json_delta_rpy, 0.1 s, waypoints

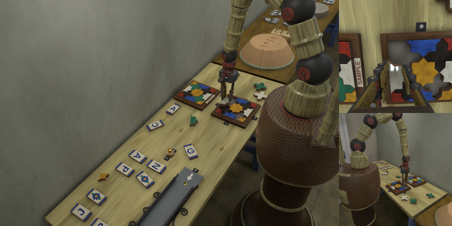R 378 -292 903, -1 0 -100, -94 35 1, 28. Base. Camera 252 1014 1963, 26 -70 -67, -96 -28 -8

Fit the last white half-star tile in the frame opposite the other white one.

{"arm": {"position": {"x": 0.4, "y": 1.1, "z": -11.3}, "rotation": {"roll": 0.1, "pitch": 0.2, "yaw": -0.9}, "grip": 0.16}}
